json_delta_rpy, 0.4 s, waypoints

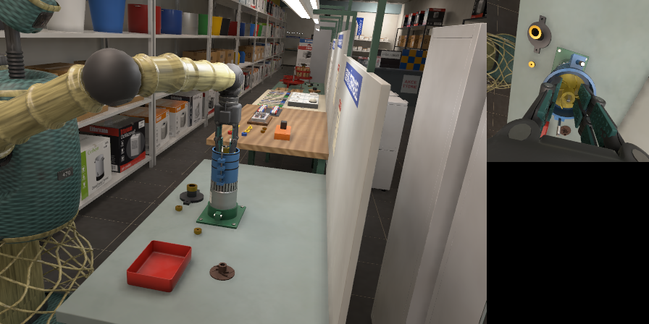R 615 277 991, 0 0 -100, 99 15 0, 32. Base. Camera 1058 -873 1359, -30 90 -32, 94 33 7

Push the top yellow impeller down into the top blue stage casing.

{"arm": {"position": {"x": 0.1, "y": -0.2, "z": -8.7}, "rotation": {"roll": -0.3, "pitch": 0.1, "yaw": 0.1}}, "base": {"forward": 0.1, "left": 0.0, "turn_left": 0.0}}
